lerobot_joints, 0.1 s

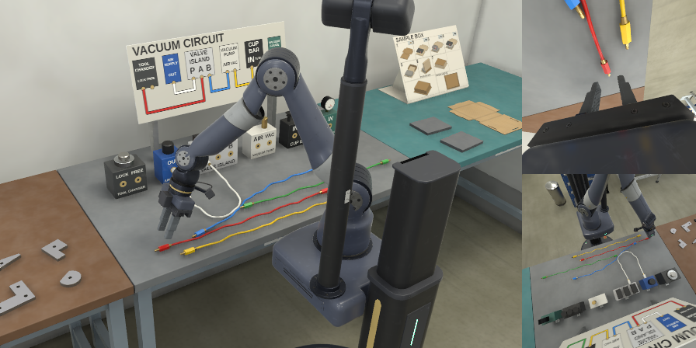R joints -48 39 96 32 31 -67, 343 402 927, 0 40 -92, -100 1 1, 34. Torso joints 533. Base. Camera -819 902 1867, 70 -49 -52, -56 -83 4
{"j1.pos": -47.8, "j2.pos": 38.7, "j3.pos": 96.3, "j4.pos": 31.6, "j5.pos": 31.1, "j6.pos": -67.0, "grip.pos": 31, "t1.pos": 533.0, "forward.pos": 0.0, "left.pos": 0.0, "turn_left.pos": 0.0}

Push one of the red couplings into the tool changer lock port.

{"j1.pos": -47.8, "j2.pos": 39.5, "j3.pos": 96.3, "j4.pos": 32.2, "j5.pos": 30.4, "j6.pos": -67.7, "grip.pos": 31, "t1.pos": 533.0, "forward.pos": 0.1, "left.pos": 0.0, "turn_left.pos": 0.0}
